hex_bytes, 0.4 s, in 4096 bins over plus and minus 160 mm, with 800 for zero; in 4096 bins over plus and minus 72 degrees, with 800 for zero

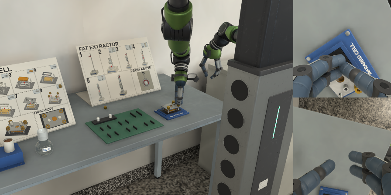R 328 539 1529, 0 100 0, 80 0 -59, 20, tips 0 -19 146, 12 18 146, -12 18 146. L 166 624 1381, 0 100 0, -6 0 -100, 0, tips 0 4 144, 12 -4 145, -12 -6 147. Base. Camera 681, 1 40 92, 100 -2 0

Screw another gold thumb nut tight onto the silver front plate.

8057FF802800800800D668008008008008008008008008007E07F2801805807D76FF3800800800800800800800800800800800800
